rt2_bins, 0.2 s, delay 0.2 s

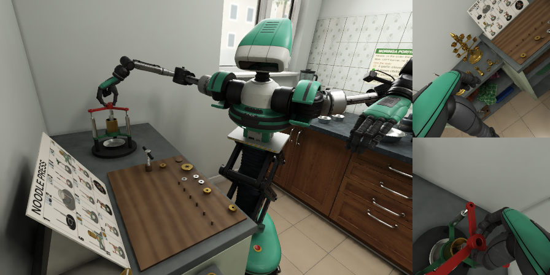R 427 -645 261, 0 -1 -100, 81 -59 0, 26, tips 15 26 124, 24 67 125, 6 67 125, -10 43 56, -22 41 51. L 322 411 321, 1 0 -100, -87 50 -1, 96, tips 15 12 123, 21 -106 124, 4 -106 125, -13 -107 122, -28 -104 102. Base. Camera 1003 339 539, -77 -51 -39, -57 82 5

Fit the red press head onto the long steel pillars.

0 128 128 127 128 128 128 226 128 128 128 128 128 128 128 128 128 128 128 128 128 128 128 128 128 128 128 128 128 0 128 128 128 128 128 128 128 128 128 128 128 128 128 128 128 128 128 128
